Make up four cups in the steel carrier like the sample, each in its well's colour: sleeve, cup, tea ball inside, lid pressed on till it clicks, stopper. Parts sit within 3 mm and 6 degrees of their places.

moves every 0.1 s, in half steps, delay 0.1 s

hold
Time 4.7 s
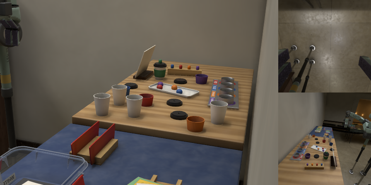C517 R399551519500600500468500405120e320520552

Re502510494
Re505524486
hold
hold
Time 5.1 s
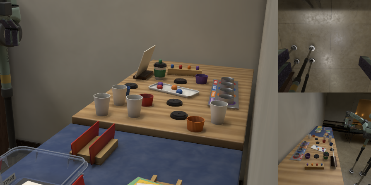C517 R399551519500600500468500405120e321522550

hold
B501501500
B507504500
B517510501
B528516502
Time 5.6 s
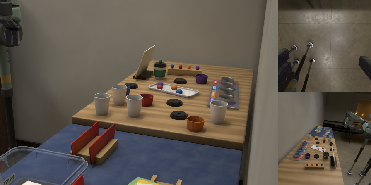C517 R400551519500600500468500405120e322523550

B537521502
B545526502
B549529502
B554532502
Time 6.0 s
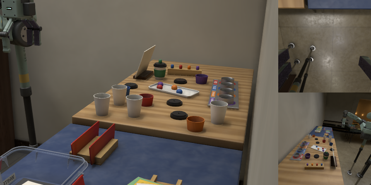C517 R418551523500600500469500405120e340523554

B556532502
B555532503
B553531503
B549529502
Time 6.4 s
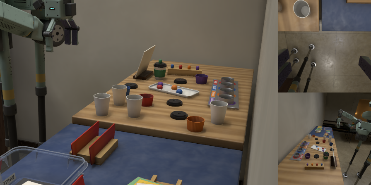C517 R447551530500600500469500405120e368523560

B544526502
B538522502
B529517502
B520512501
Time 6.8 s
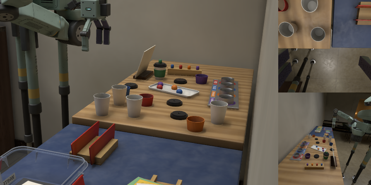C517 R472551536500600500470500405120e394523566

B510506500
hold
hold
hold
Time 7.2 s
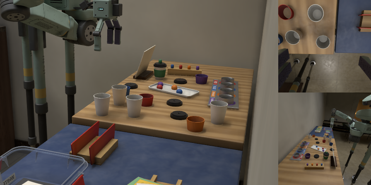C517 R477551537500600500470500405120e397523567

hold
hold
hold
E497502
E478516
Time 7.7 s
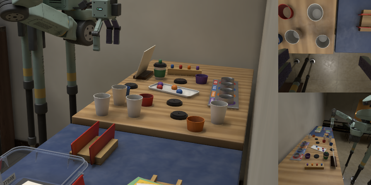C517 R476551537500600500470500405120e397523566

E449537
E421557
E410566
E420558
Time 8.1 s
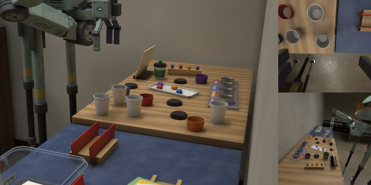C517 R476551537500600500470500405120e397523566

E449537
hold
hold
hold
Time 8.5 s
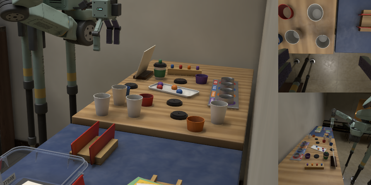C517 R476551537500600500470500405120e397523566

hold
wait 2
R505498518498504501500
R513498539498508501460
R520512560497512502460e494486510
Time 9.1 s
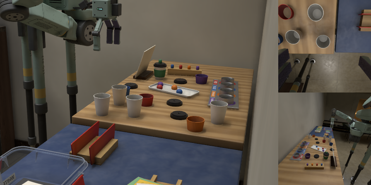C517 R477551539500600499469499405120e397522567

R524530576497516502460e494486510
R526542582497518502460e497490506
R526546582497518502460e503494501
R526548582497518502460e511502491
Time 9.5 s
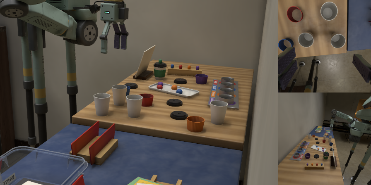C517 R482556554498600496459496409099e396519568

R527550581498518501460e521512481
R527552581498516501460e528506480
R526552579497516502460
R524552579497516502460e545500477
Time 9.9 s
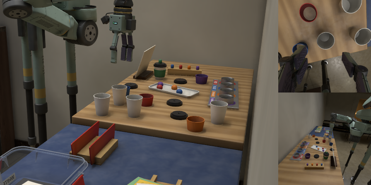C517 R487567572496600493447492416063e401520566

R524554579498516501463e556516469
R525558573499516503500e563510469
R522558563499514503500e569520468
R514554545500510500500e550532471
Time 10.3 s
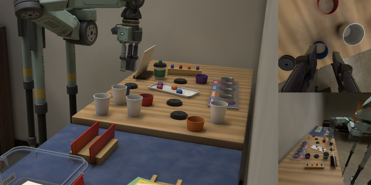C517 R492580589493599491437488423026e413520560

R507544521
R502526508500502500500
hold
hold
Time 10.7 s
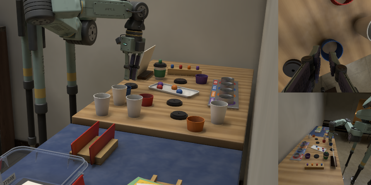C517 R494589595492599491434487426016e421524556

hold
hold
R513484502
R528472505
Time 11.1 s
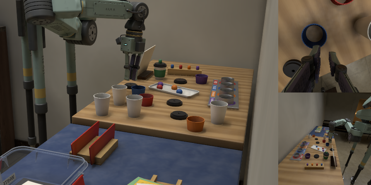C517 R494589596492599491433488426017e421524556

R551480508
R563496510
R547514506
R521526504
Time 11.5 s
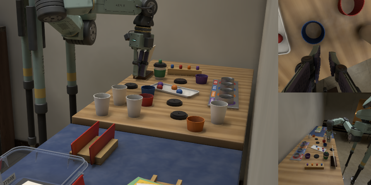C517 R506586597491599491434487426017e435522555

R505520502e506502499
hold
hold
hold
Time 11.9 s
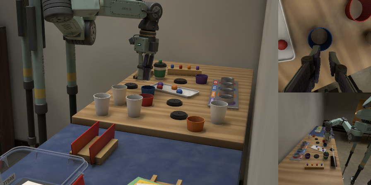C517 R507589598491599491433487426016e436522555

hold
R510488501500498500500
R523478503500494500500
R537484504500490500500
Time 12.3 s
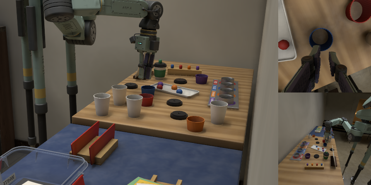C517 R508587598492599491434488426017e437521555

R547496506500488500500
R536512503500490500500
R516522500
R503516501
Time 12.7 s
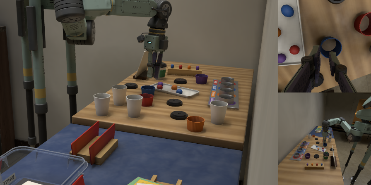C517 R516588599492599490440487421017e445522555

hold
hold
R500500500
R500504500
R501522502
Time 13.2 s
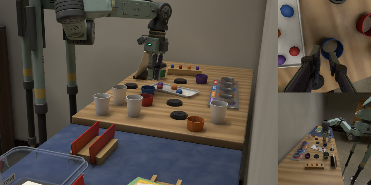C517 R516589599492599490440488421017e446523554

R500538504e507510496
R499544503e507510496
R498538501
R500522500
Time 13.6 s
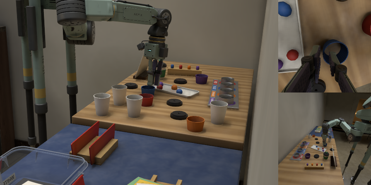C517 R516596599492599490440488421017e447525554

hold
R500500500
R500500500500500500484
hold
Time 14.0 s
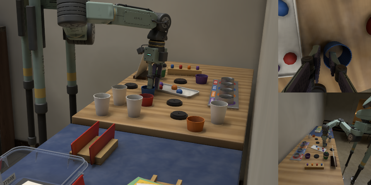C517 R516599599492599490440488421016e448526553

hold
hold
hold
R500502500
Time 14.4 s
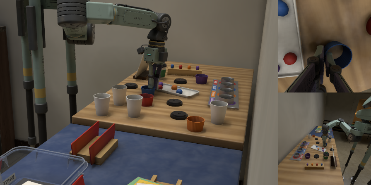C517 R516599599492599490440488421002e448526553

hold
hold
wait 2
R504480502
R515462506500498500500
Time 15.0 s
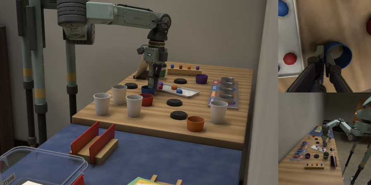C517 R516599599492599490440488421001e448526553

R546464513500494500500
R575472522500490500500e576486517
R594478527500488500500e594488525
R600480531499488498500e599496529
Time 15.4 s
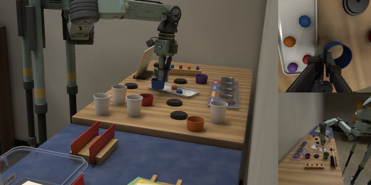C517 R528591603492599490444487418001e457523556

R603484532499486498500e597502533
R603486532499486498500e592504537
R603486532501488497500e588504542
R603488532501488497500e584504547
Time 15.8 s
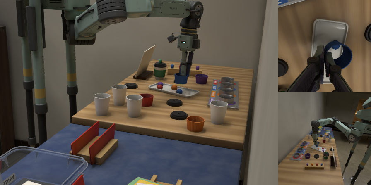C517 R551587610493599489453487413001e479523563

R605488531499486498500
R603488532499486498500
R605490531499486498500
R602494530498488497500e573514569
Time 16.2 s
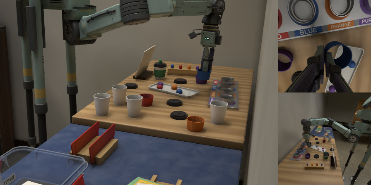C517 R574584618494599489462488408001e498525575

R599502529498488497500e566512573
R588512526501488497500
R560526517501492497500
R528534505
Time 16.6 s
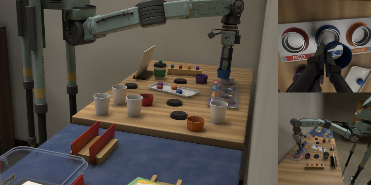C517 R594586624495599489470488405001e515531593

R509522500499498498500
R502508499
hold
hold
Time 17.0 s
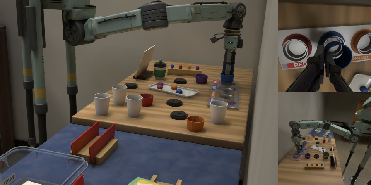C517 R596589624496599488471488405001e516532594

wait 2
R503508498
R507516496
R505520497
R502518499
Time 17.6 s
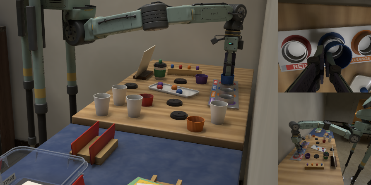C517 R596592624496599488471488405001e517534594

R500510500
hold
hold
R500500500500500500510
